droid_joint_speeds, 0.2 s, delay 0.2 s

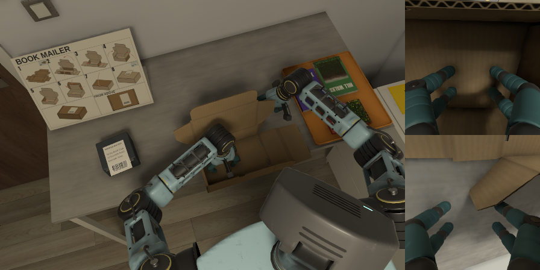R joints 40 31 -41 77 55 -75 -66, 578 -185 928, 24 28 -93, -4 96 28, 62, tips 18 -39 131, 19 39 131, -19 39 131, -19 -39 131. L joints 46 18 -71 91 47 -92 -22, 428 29 898, 4 0 -100, -5 100 0, 49, tips 19 32 131, 19 -33 131, -19 -33 131, -19 33 131. Torso joints 812. Base. Camera 22 112 1977, 44 -4 -90, -26 -96 -9

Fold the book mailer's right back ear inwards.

[-0.58, 0.49, 0.12, 0.88, -0.17, 0.20, 0.43, 0.45, 0.000, 0.000, 0.000, 0.000, 0.000, 0.000, 0.000, 0.000, 0.000, 0.000, 0.000, 0.000, 0.00, 0.00, 0.00, 0.00, 0.00, 0.00, 0.00, 0.51, 0.000, 0.000, 0.000, 0.000, 0.000, 0.000, 0.000, 0.000, 0.000, 0.000, 0.000, 0.000, 0.000, 0.000, 0.000, 0.00]
